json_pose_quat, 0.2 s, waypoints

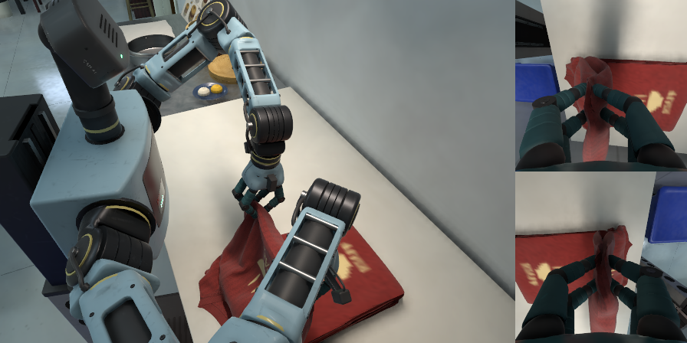R 368 -257 1015, -12 -3 -99, -97 -22 12, 4, tips 19 -7 128, 19 13 128, -19 13 128, -19 -6 127. L 327 -41 1015, -11 -2 -99, 97 22 -12, 2, tips 18 -5 127, 19 -23 130, -19 -16 128, -19 4 125. Base. Camera 241 -545 1595, 12 72 -68, 98 -18 -1
{"right": {"position": [0.368, -0.257, 1.015], "rotation": [0.048, 0.781, -0.621, -0.037], "gripper": 0.004, "thumb": [0.019, -0.007, 0.128], "index": [0.019, 0.013, 0.128], "middle": [-0.019, 0.013, 0.128], "ring": [-0.019, -0.006, 0.127]}, "left": {"position": [0.327, -0.041, 1.015], "rotation": [0.037, -0.623, -0.780, 0.044], "gripper": 0.002, "thumb": [0.018, -0.005, 0.127], "index": [0.019, -0.023, 0.130], "middle": [-0.019, -0.016, 0.128], "ring": [-0.019, 0.004, 0.125]}, "base": [0.000, 0.000, 0.000]}

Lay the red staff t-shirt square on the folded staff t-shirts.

{"right": {"position": [0.381, -0.254, 1.001], "rotation": [0.051, 0.781, -0.621, -0.041], "gripper": 0.000, "thumb": [0.018, 0.016, 0.114], "index": [0.019, -0.022, 0.104], "middle": [-0.019, -0.019, 0.106], "ring": [-0.019, 0.023, 0.105]}, "left": {"position": [0.340, -0.039, 1.000], "rotation": [0.044, -0.623, -0.779, 0.051], "gripper": 0.000, "thumb": [0.019, -0.027, 0.111], "index": [0.019, 0.018, 0.106], "middle": [-0.019, 0.015, 0.110], "ring": [-0.019, -0.018, 0.110]}}
